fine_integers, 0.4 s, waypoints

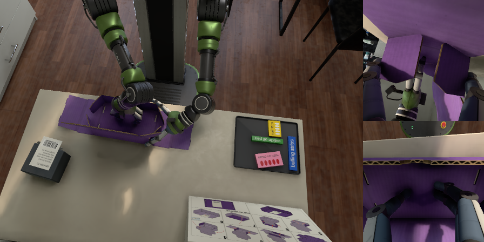R 465 -53 19, 0 0 -100, -4 100 0, 45, tips 0 -34 145, 12 29 146, -12 27 146. L 483 44 49, -10 -87 -48, 99 -4 -14, 126, tips 0 91 137, 12 -84 142, -12 -89 139. Base. Camera 879 193 1034, -39 -3 -92, -12 99 2
46531,-5271,1878,-573,31362,-68,4507,0,-3413,14496,1152,2858,14558,-1152,2748,14567,48276,4409,4885,15701,16466,-10783,12610,0,9063,13682,1151,-8424,14206,-1152,-8886,13932,0,0,0

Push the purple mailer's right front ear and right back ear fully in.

46308,-5390,3957,-569,31421,-9,4580,0,-3287,14515,1152,3002,14668,-1151,2996,14626,48263,4212,4554,15830,16305,-10759,12610,-100,7543,14527,1151,-7096,14840,-1052,-7471,14645,0,-8,-2
